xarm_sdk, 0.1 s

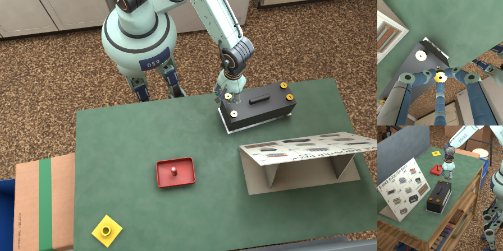R 466 123 158, 0 0 -100, -100 4 0, 19, tips 0 -17 146, 16 9 146, -15 9 146. Base. Camera 850 -241 1097, -35 18 -92, 51 86 -3
arm.set_servo_cartesian([465.8, 123.3, 157.6, -179.9, 0.1, -92.0])
arm.set_gripper_position(115)
arm.move_thumb(0.0, -17.2, 146.2)
arm.move_index(16.3, 8.6, 146.4)
arm.move_middle(-14.7, 8.9, 145.8)
base.move(0.0, 0.0, 0.0)

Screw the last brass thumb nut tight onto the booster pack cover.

arm.set_servo_cartesian([469.4, 127.7, 157.6, -179.9, 0.1, -87.5])
arm.set_gripper_position(26)
arm.move_thumb(0.0, -7.4, 141.6)
arm.move_index(2.0, 0.2, 138.4)
arm.move_middle(-2.4, 2.7, 139.2)
base.move(0.0, 0.2, 0.0)
